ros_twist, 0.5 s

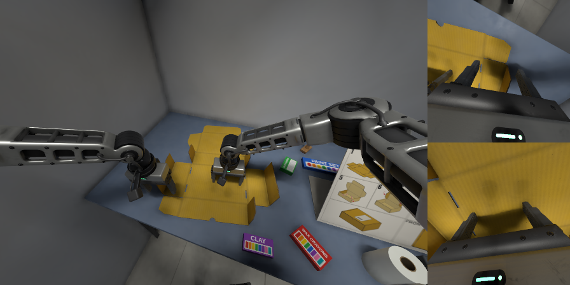R 428 -83 15, 1 0 -100, 20 98 0, 99. L 366 157 95, -1 -10 -100, 19 98 -10, 80. Base. Head -4 45. Camera 120 -6 548, 71 -5 -70, -7 -100 0

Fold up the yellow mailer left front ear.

right_twist: {linear: {x: 0.000, y: 0.000, z: 0.000}, angular: {x: 0.00, y: 0.00, z: 0.00}}
right_gripper: {position: 0.100}
left_twist: {linear: {x: -0.010, y: 0.001, z: -0.058}, angular: {x: 0.01, y: 0.00, z: 0.00}}
left_gripper: {position: 0.080}
cmd_vel: {linear: {x: 0.000, y: 0.000}, angular: {z: 0.000}}
head: {pan: 0.00, tilt: 0.00}
